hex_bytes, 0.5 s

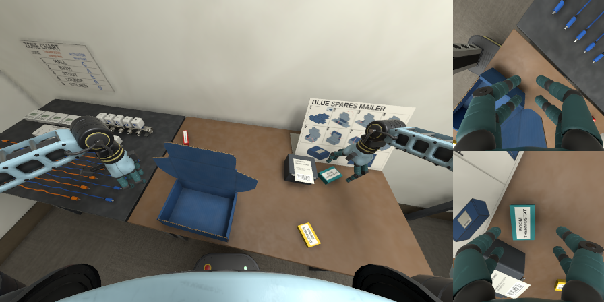R 489 552 338, 0 100 0, 40 0 -92, 85, tips 19 -51 131, 19 51 131, -19 50 131, -19 -51 131. L -319 477 251, -1 100 -1, -50 0 87, 22, tips 19 19 131, 19 -19 131, -19 -19 131, -19 19 131. Base. Head 0 52. Camera 1470, 0 79 62, 100 0 0

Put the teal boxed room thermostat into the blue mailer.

7E980E7EE8008008003BF80080080080080080080080080080080080081B7F47FD800800800CCF80080080080080080080080080080080080086A797834800800
